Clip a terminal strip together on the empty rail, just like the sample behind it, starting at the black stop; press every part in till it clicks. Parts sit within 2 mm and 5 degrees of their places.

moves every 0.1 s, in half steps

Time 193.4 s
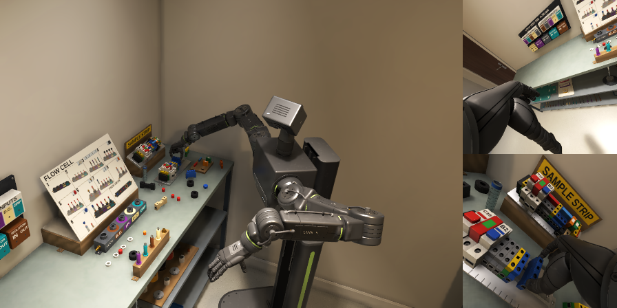C529 R448778723500600500406500535025t513513605i513564605m506538552r491536547l481535542e536700707 L516709452500600500598500521081t513510603i518411604m503410605r489410602l476412586e612673467

R501502494500502502500
R499506487499504504500
R498508483
R498508483
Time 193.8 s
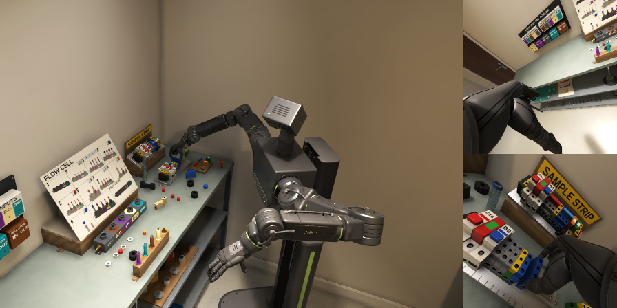C529 R448779721499600499407499536025t513513605i513564605m506538552r491536547l481535542e536700707 L516709452500600500598500521081t513510603i518411604m503410605r489410602l476412586e612673467

R497506485
R499506487
R498508491
R501510496
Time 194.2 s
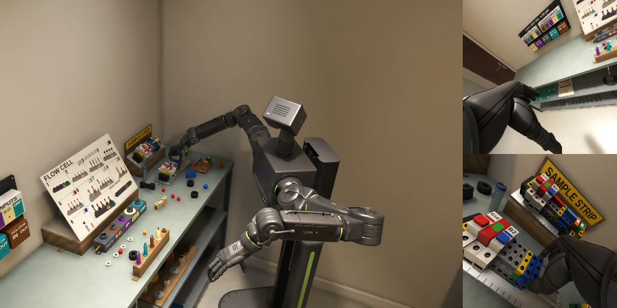C529 R447781719499600499407499537025t513513605i513564605m506538552r491536547l481535542e535701707 L516709452500600500598500521081t513510603i518411604m503410605r489410602l476412586e612673467

R500512498
R500512498
Rt503519496r500501500
R502508500
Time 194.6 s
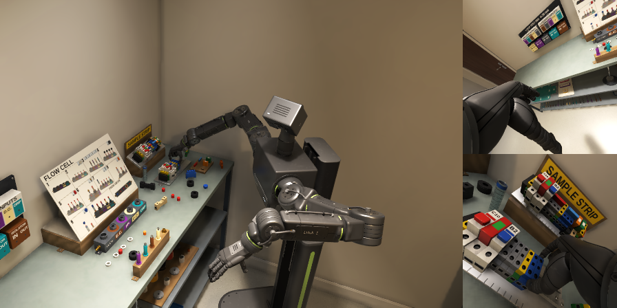C529 R447782719498600499407499537025t512513604i513564605m506538552r491536547l481535542e534701707 L517709451500600500598500521081t513510603i518411604m503410605r489410602l476412586e612673467

hold
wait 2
R502514500t504530492i503471491m500500501r500500501l501500501
R502520500t506541484i506461483
R503526503t506542483i507460482
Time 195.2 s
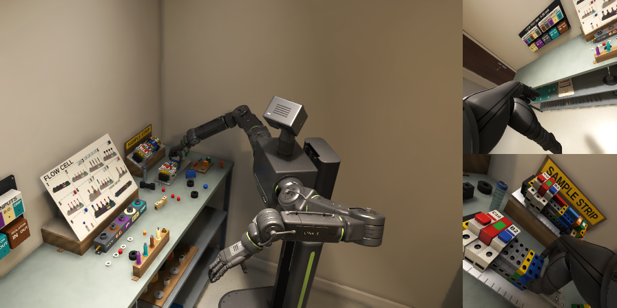C529 R447782719498600499407498537025t511513604i511564605m506538553r492536547l482535543e534701707 L517709451500600500598500521081t513510603i518411604m503410605r489410602l476412586e612673467

R503530505t507543482i508459481
R503532505t506542482r500500499
R501536506
hold
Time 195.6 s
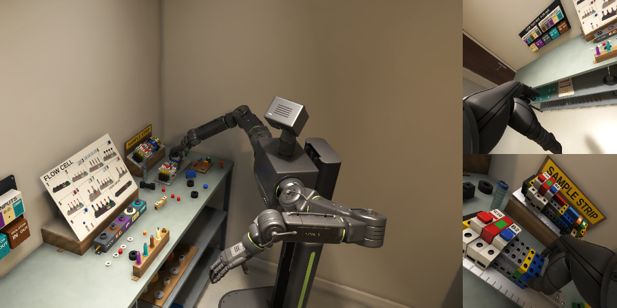C529 R448782719498600499407498536023t512516604i511566605m506538553r492536547l482535543e534701707 L517709451500600500598500521081t513510603i518411604m503410605r489410602l476412586e612673467

hold
hold
hold
R497520505
R497508505t504531489i506465489m500500499
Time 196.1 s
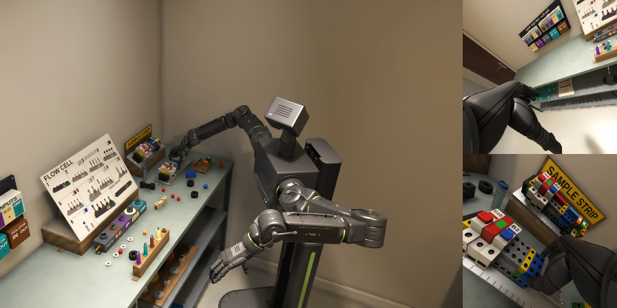C529 R448782719498600499407498536023t512517604i511567605m506538553r492536547l482535543e533702707 L518709451500600500598500521081t513510603i518411604m503410605r489410602l476412586e612673467

R497502505t501511498i502487499m500500499
R497500505t500499500i500501500m500500501
R499498504i500503500m500500501
Rt500501500i500504500
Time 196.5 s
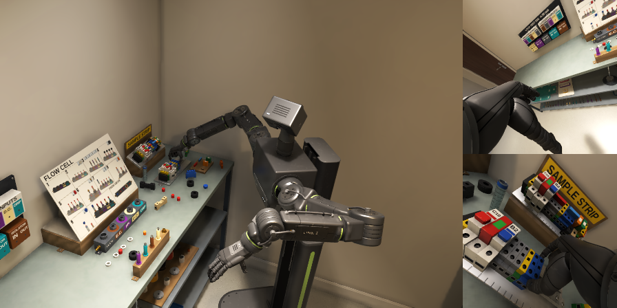C529 R447782719499600499407499536027t512513604i511567605m506538554r492536547l482535543e534701707 L516709451500600500598500521081t513510603i518411604m503410605r489410602l476412586e612673467

Rt500500499i500503500
Rt500496499i500506500m500500501r500499501l500499501
Rt500492500i500506500m500499504r500500503l500498502
Ri501503500m500500505r500499503l500499502
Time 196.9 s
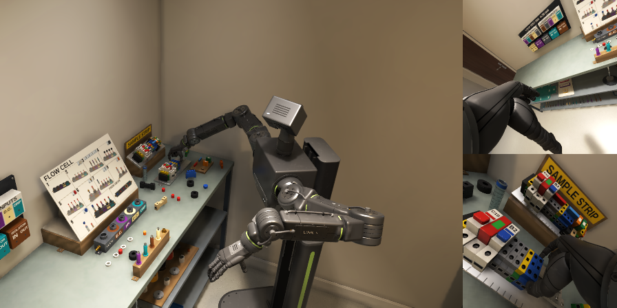C529 R447782720499600499407499537033t512509603i511573605m506537555r492536548l482534544e534701707 L516709452500600500598500521081t513510603i518411604m503410605r489410602l476412586e612673467

Rt501497501i501499500m500500505r500498504l500499505
R502492498500498500500m500500505r500498505
R505476497500496500500r500499504
R517460489500488500500t500501500r500500503
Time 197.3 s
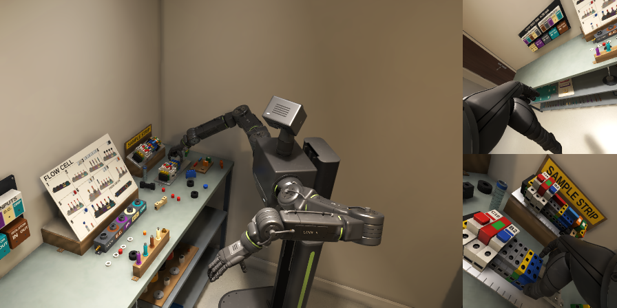C529 R447781719499600499407499536036t513506604i512572605m506537561r492534554l482533549e535701707 L516709452500600500598500521081t513510603i518411604m503410605r489410602l476412586e612673467

R532448476500476500500t500501500l501500501e553484510 Le502500500
R551448464500460500500t500498500i500503500
R564456453500448500500r500500501
R574472445500440500500
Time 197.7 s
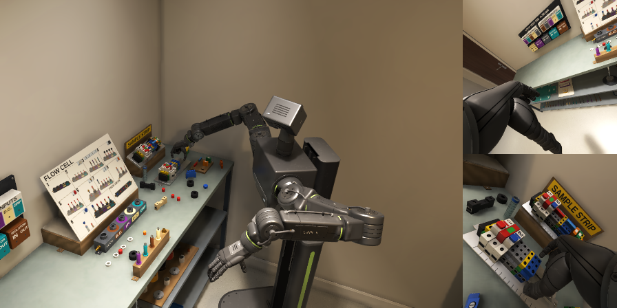C529 R453773715499600500402499519038t513505604i512574605m506537562r492534555l482533550e544698709 L516709452500600500598500521081t513510603i518411604m503410605r489410602l476412586e612673467

R577484441500434500500
R576496443500436500500
R569506448500440500500
R557516455500452500500
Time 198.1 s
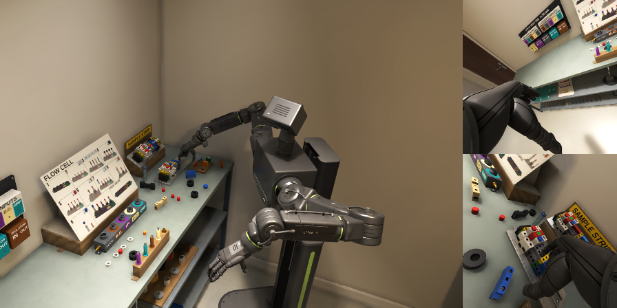C529 R464772707499600500401499489039t513504604i512575605m506537562r492534556l482533550e554695709 L516709452500600500598500521081t513510603i518411604m503410605r489410602l476412586e612673467

R544526467500464500500
R528524477500476500500
R515518489
hold
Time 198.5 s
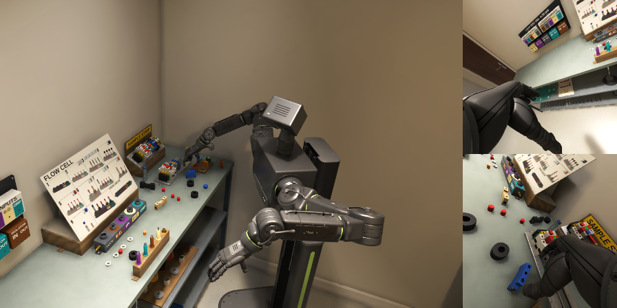C529 R470775702499600500405499469039t513504604i512575605m506537562r492534556l482533550e557696709 L516709452500600500598500521081t513510603i518411604m503410605r489410602l476412586e612673467

hold
R502500500
hold
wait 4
R502506500500500498500
